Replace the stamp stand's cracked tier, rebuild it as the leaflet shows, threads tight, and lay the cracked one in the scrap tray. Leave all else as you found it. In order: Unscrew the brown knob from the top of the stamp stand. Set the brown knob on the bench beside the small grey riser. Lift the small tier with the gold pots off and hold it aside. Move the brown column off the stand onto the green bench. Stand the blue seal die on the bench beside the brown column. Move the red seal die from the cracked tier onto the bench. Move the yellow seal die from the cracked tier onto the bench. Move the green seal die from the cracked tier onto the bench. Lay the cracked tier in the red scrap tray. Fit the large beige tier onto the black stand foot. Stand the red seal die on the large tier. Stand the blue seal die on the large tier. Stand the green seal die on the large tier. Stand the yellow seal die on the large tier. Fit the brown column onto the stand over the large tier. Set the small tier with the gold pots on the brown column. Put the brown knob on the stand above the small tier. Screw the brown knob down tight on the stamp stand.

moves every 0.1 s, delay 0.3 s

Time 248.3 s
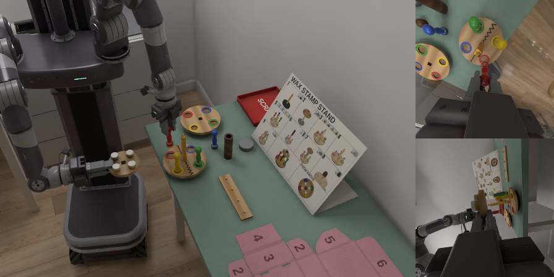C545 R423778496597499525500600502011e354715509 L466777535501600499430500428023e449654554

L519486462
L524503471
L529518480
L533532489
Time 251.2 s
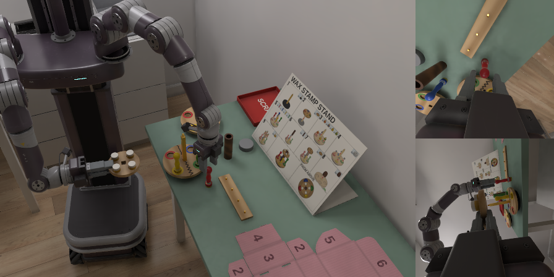C545 R423778496597500525500600502011e354715509 L500792509500600499430500428040e467681540

L454495517
L460498516500500501500
L471500512
L483500507
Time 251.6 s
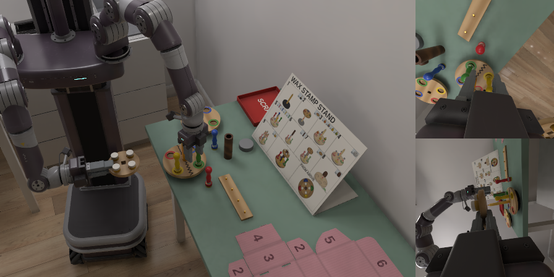C545 R423778496597499525500600502011e354715509 L486785514501600499430500428040e459669543

L492501503
hold
hold
hold
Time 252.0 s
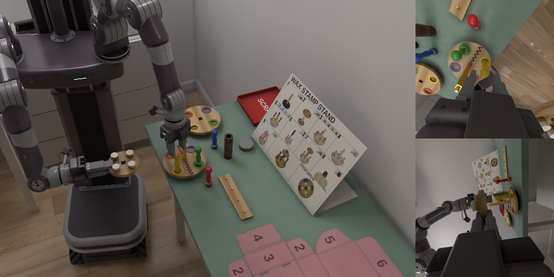C545 R423778496597500525500600502011e354715509 L473785518500600499430500428040e453665543

L499501502
L499504502
L499508501
L499512501
